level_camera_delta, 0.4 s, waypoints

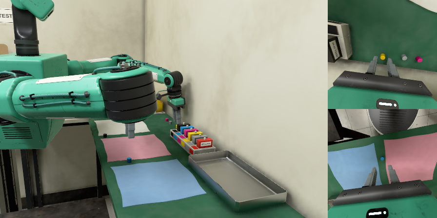R -111 317 892, 0 100 0, -34 0 94, 34. L 75 388 1287, 13 99 6, -33 -1 94, 29. Base. Camera 428, 1 25 97, 100 -2 0

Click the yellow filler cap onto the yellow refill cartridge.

R500500500 L500522502499500500500 B500500500
